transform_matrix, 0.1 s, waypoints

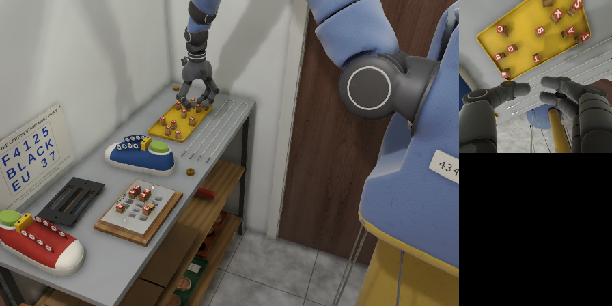R -83 -878 930, 1 -1 -100, -96 29 -2, 15, tips 0 -20 159, 15 18 160, -15 18 160. Base. Camera 856 -39 1670, -64 -47 -60, -61 80 2
matrix: -0.289 -0.957 0.014 -0.083 -0.957 0.289 -0.008 -0.878 0.003 -0.016 -1.000 0.930; gripper: 0.015; thumb: 0.000 -0.020 0.159; index: 0.015 0.018 0.160; middle: -0.015 0.018 0.160
base: 0.000 0.000 0.000

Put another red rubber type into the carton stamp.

matrix: -0.132 -0.991 0.009 -0.143 -0.991 0.132 -0.006 -0.905 0.005 -0.009 -1.000 0.929
base: 0.000 0.000 -0.001
